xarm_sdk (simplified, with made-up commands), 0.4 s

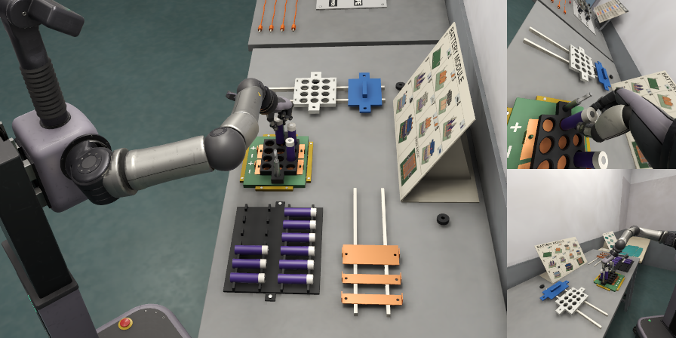R 595 -77 99, 3 3 -100, 98 18 3, 9, tips 14 24 104, 13 53 106, 5 38 53, -9 36 46. Base. Camera -195 -1310 1263, 36 65 -67, 82 -56 -9
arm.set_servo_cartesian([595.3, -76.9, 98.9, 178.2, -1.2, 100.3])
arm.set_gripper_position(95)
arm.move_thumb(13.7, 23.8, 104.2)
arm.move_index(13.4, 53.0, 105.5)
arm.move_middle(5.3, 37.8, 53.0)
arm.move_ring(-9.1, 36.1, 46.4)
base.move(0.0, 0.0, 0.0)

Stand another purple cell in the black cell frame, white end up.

arm.set_servo_cartesian([595.4, -77.3, 78.4, 178.1, -1.2, 100.2])
arm.set_gripper_position(0)
arm.move_thumb(14.3, 33.5, 101.6)
arm.move_index(14.8, 42.2, 102.4)
arm.move_middle(5.3, 37.9, 52.9)
base.move(0.0, -0.2, 0.0)
